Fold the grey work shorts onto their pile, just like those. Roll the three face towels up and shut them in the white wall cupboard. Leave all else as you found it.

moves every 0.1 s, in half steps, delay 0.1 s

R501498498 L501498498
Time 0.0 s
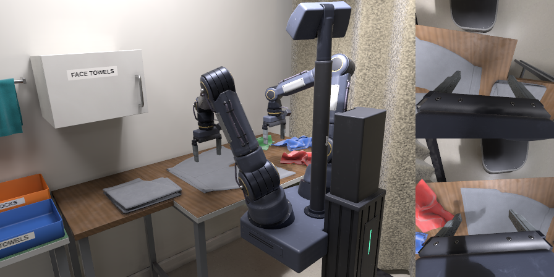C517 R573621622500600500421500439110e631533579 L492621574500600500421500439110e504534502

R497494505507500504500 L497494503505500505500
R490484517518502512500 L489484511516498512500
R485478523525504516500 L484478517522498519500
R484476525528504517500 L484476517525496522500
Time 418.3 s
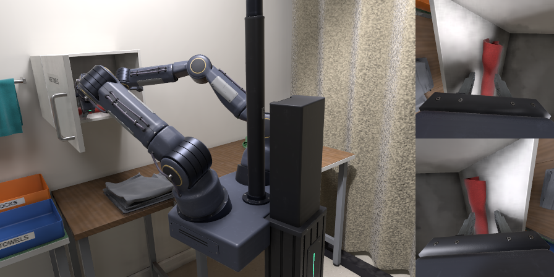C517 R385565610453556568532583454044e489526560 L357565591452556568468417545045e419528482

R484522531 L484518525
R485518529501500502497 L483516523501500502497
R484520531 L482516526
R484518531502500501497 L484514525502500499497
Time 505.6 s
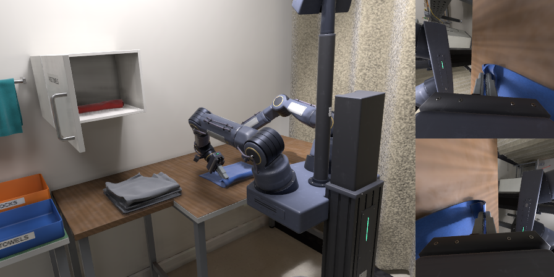C517 R560660637547558434534419452004e591581647 L512660603547558434466581547005e488579578

R503486497507500504500 L501484496505500505500
R504486499505500505500 L499486498505502503500
R501486504 L498486501
R498486507 L495486504
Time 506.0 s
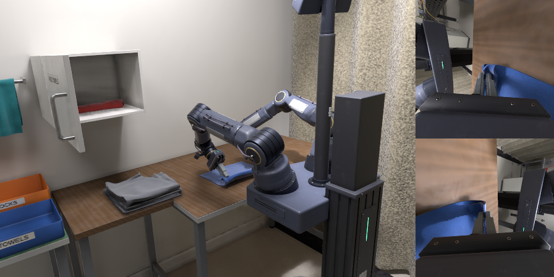C517 R560657637545562436536421450004e593577647 L512657603546561436464579550005e487575577

R494488510 L491486506
R493488512 L489486511
R493488514 L489488513
R496492509 L492492508
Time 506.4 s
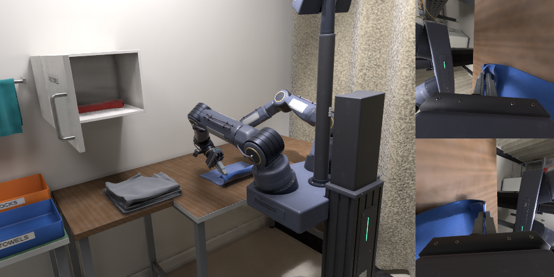C517 R558655639545562436536421450004e591577647 L511655605546561436464579550005e488575577

R499496504
hold
hold
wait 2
R508502492512498507500 L506502490510500508500
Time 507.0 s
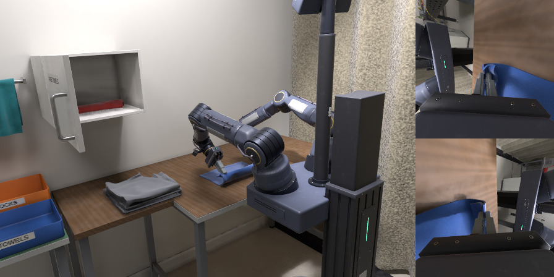C517 R558655640545562436536421450004e591577647 L510655606546561436464579550005e488576578

R514504484523498515500e537452507 L512504482521500515500
R518504481526498518500e544440503 L515504477526500520500
R516508483526500518500 L513508480526500520500
R514510484528500519500 L512510482528500519500
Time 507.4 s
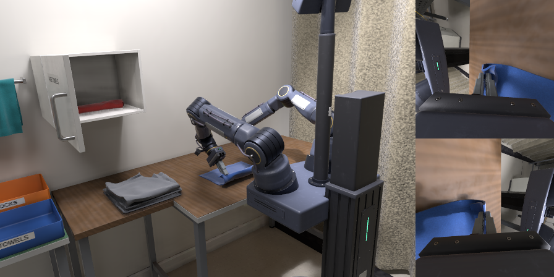C517 R560656637540574445543432440004e599566647 L513656603539574445457568560005e487564572

R512508484528498519500 L512508482528500519500
R512508484528498519500 L512508482528500519500e499450467
R512510484528500519500 L510510483529500521500e504454470
R513512486529500521500 L508512485529500521500
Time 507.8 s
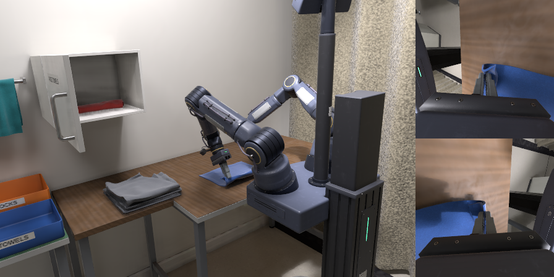C517 R563658634529587461551451429004e605555644 L515659600529587460449549571005e487553565

R513514486530500521500 L508514485529500521500
R511516487530500521500 L509516487529502521500
R509516487530500521500 L507516488530502521500
R509516489529500521500 L507516488529500521500
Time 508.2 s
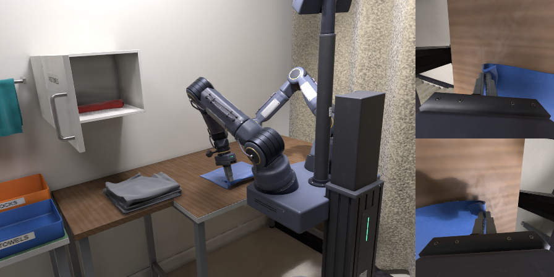C517 R565662631515597480557475422004e608546640 L517662597514597479444525579005e491544562

R508518490529500521500 L506518490528500519500
R506520492528500519500 L506522492526500520500
R504520493523500517500 L504520493523500517517
R505512495515500510500 L505512495515500510500
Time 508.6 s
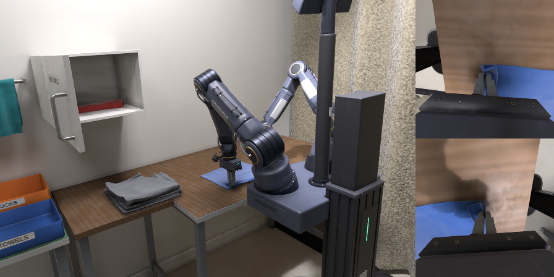C517 R566666630501600499559498419004e604540633 L518666596501600498442502581005e502538565

hold
L499500498501500502500
hold
R499500498
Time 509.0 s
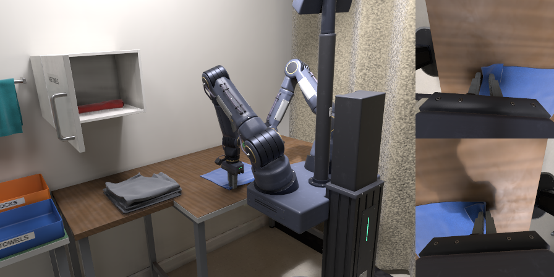C517 R566667629498600503559504419004e602538632 L518667595498600503442496581022e505537566

L499496498
L499488498502500501500
L501478498
L502472499502500501500
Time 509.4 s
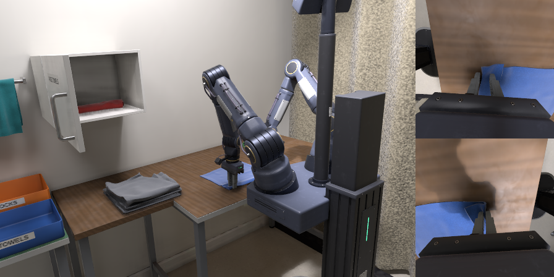C517 R566667629498600503559504419004e602539632 L518666595497600504442495581022e505535565

L502474499
L501484498
hold
L499498498
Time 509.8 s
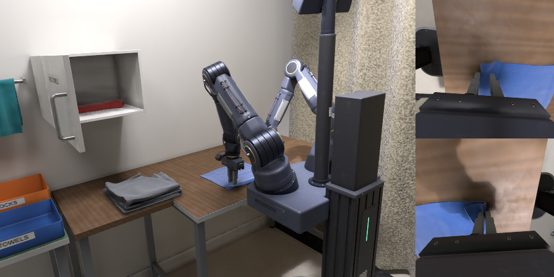C517 R566667629498600503559504419004e602539632 L518662595497600504442495581022e505533562

hold
L500500500
L502512499502500501500
L502524499
L504528499502500501500
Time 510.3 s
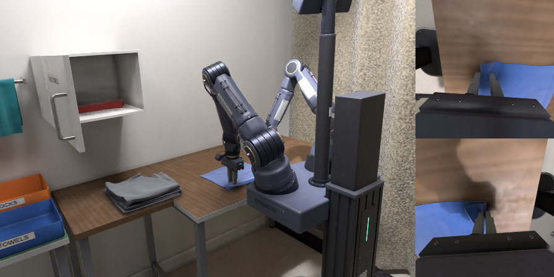C517 R566667629498600503559504419004e602539632 L518663595496600505442494581022e507534564

L501528498502500501500
L501516498
L501506498502500501497
hold
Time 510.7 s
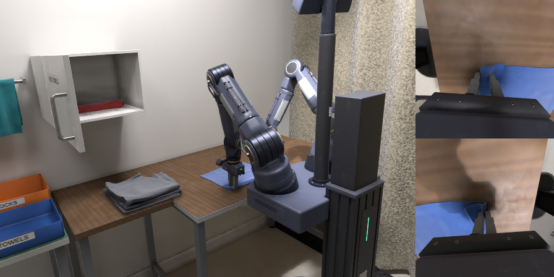C517 R566667629498600503559504419004e602539632 L518668595496600506442492581022e510535568

L501502498502500501500
L501500498503500503500
L501500498503500503500
L502500499502500501497
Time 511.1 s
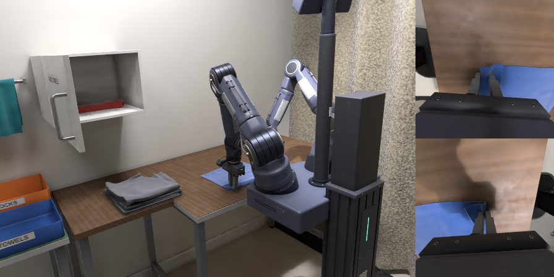C517 R566667629498600503559504419004e602539632 L519668595494599508442490581019e514534570

hold
L499500498500500500497
hold
L500500500500500500497
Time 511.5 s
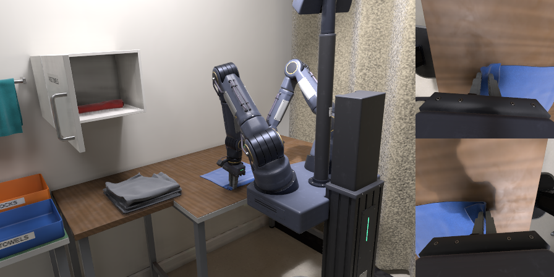C517 R566667629498600503559504419004e602539632 L519668595494599509442489581015e514534570

hold
L501500498501500502497
hold
L501502498500500500497
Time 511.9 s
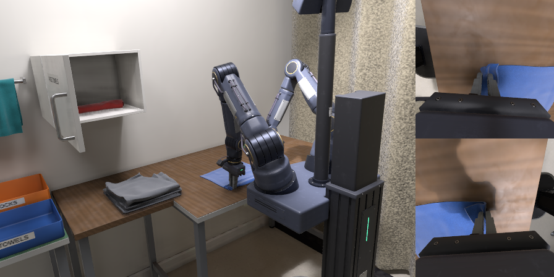C517 R566667629498600503559504419004e602539632 L519668595493599509443488581012e516534570

L499502498
hold
L499500498500500500506
L499500498498500499500
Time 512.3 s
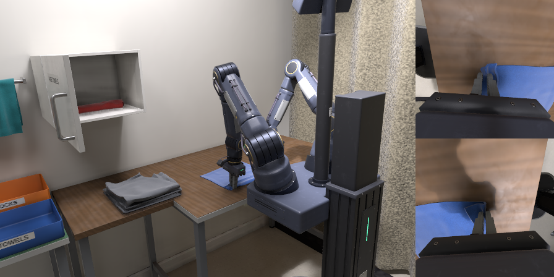C517 R566667629498600503559504419004e602539632 L519668595493599509442489581010e515534570

L499498498495500497500
hold
hold
L502494499498500499500
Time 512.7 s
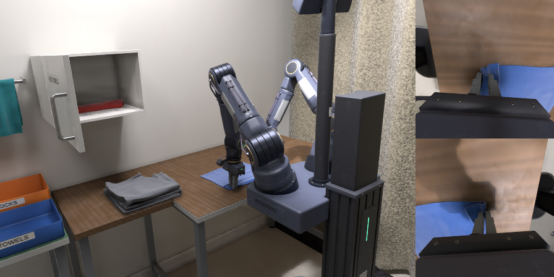C517 R566667629498600503559504419004e602539632 L519668595495600507442491581016e511535568

L502486499495500495500
L504480499495500495500
L506478500495500497500
L506486500498500499500
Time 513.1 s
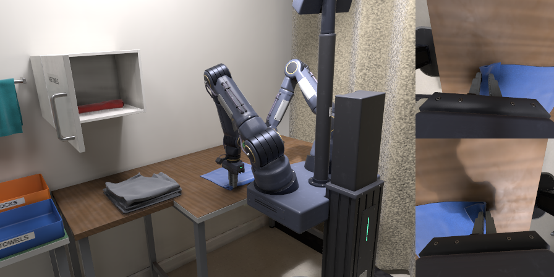C517 R566667629498600503559504419004e602539632 L519665595497600504442495581016e505535564

hold
hold
hold
L501506498
L503514497502500501500
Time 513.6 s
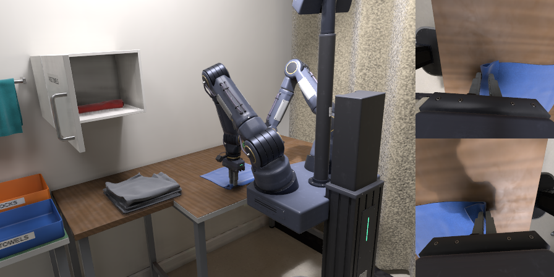C517 R566667629498600503559504419004e602539632 L520664595498600503442496581016e505535564

L502518499
L501516498
L499510498
hold
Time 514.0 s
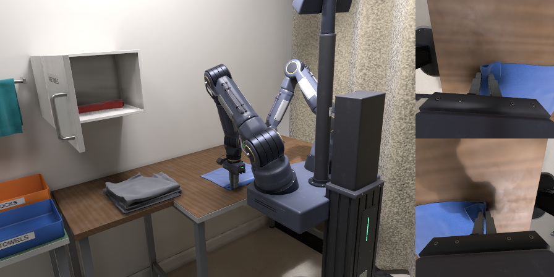C517 R566667629498600503559504419004e602539632 L520667595497600504442495581017e507536567

L502500499500500500497
hold
hold
hold
hold
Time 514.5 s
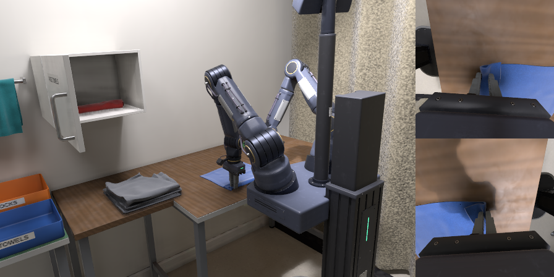C517 R566667629498600503559504419004e602539632 L520667595497600504442495581014e507536567

L499500498500500500497
hold
L499500498501500502497
hold
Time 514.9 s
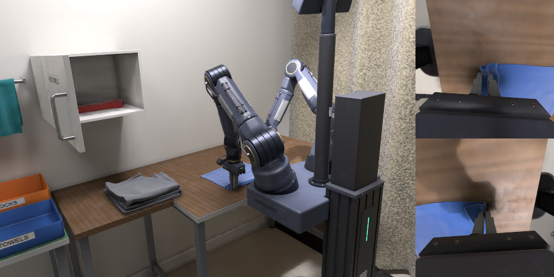C517 R566667629498600503559504419004e602539632 L520667595497600504442495581009e507536567

L501500498500500500500
L501500498
hold
hold
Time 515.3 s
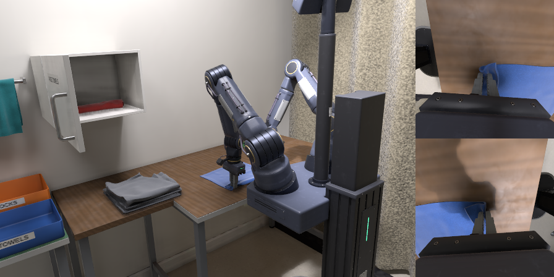C517 R566667629498600503559504419004e602539632 L520667595497600504442495581009e507536568

L501500498500500500497
L499500498500500500507
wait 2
L502498499500500500507
hold
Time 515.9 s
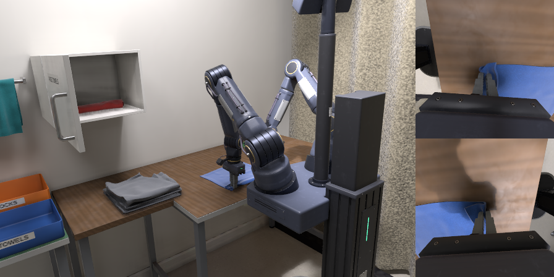C517 R566667629498600503559504419004e602539632 L520667595497600504442495581007e507536567

hold
L501500498500500500507
hold
L501500498500500500507
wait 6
R501494502490500492500 L498494501490498492500
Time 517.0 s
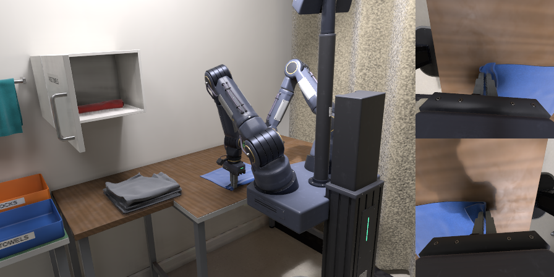C517 R566667629498600503559504419004e602539632 L520667595497600504442495581005e507536568

R499488502479500485500 L496488501479498485500
R497486503472498483500 L495486504472498481500
R497486503472498483500 L497486503471498479500
R499486504472500481500 L499486502471498479500
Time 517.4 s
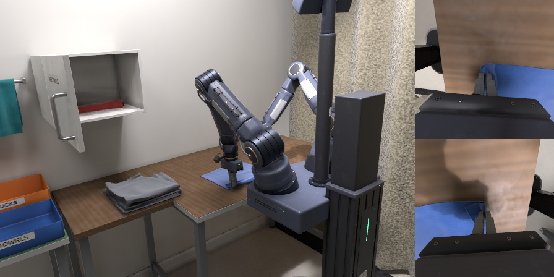C517 R565665630508599489559487420004e608545639 L519665596507599489442513580005e494543563

R497486505471500479500 L497486503471500479500
R495488504472500481500 L495488504472500481500
R495488505474500480500 L495488505472500481500
R496488507473500478500 L495488505472500481500
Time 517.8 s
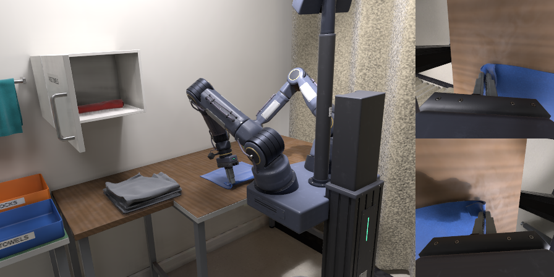C517 R565663631522593470555463425004e606553644 L518663597522593470445537575005e488552565

R496488507471500479500 L496488507473500478500
R493488506472500481500 L494488508473500478500
R494488508472500481497 L492488508472500481500
R492490510474500480500 L492490508472500483500
